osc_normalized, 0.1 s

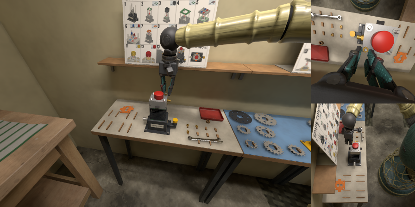R 678 -47 220, 0 1 -100, 30 95 1, 19. Camera 139 1 509, 82 2 -57, 2 -100 0

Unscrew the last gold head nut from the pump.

[-0.016, -0.018, -0.002, -0.001, 0.001, -0.309, 0.51]
